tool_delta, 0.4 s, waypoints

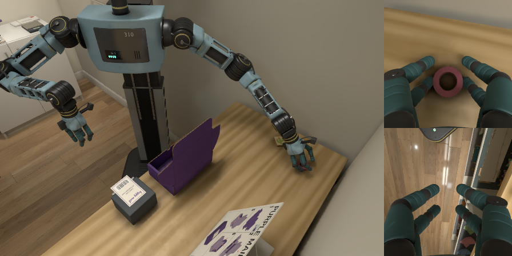R -437 704 651, 0 100 0, 81 0 -59, 23, tips 18 -20 131, 19 20 131, -19 20 131, -19 -20 131. L 487 838 627, 57 74 -35, -52 0 -85, 38, tips 19 27 131, 19 -27 131, -19 -30 132, -19 30 132. Base. Camera 865, 0 70 71, 100 0 0

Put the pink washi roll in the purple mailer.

R500500500t500500500i500500500m500500500r500500500 L506500492t500500500i500500500m500507499r500493499 B500500500
